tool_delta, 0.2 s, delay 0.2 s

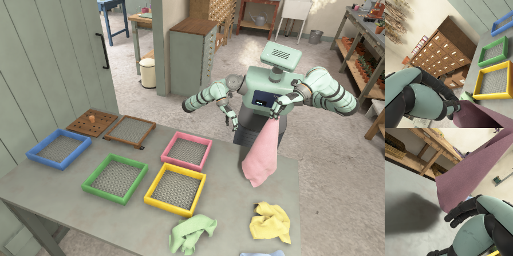R 229 705 887, 14 98 -16, 43 -20 -88, 50, tips 13 8 105, 18 71 106, 3 71 105. L 336 495 690, -26 96 -13, 86 29 43, 0, tips 16 -39 104, 17 -48 105, 4 -33 101. Base. Camera 858, 3 63 77, 100 -4 0

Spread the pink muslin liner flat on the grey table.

R500500500500500500501t500500500i500500500m500500500 L500531512494500501500t502473484i499520490m500503498 B500500500
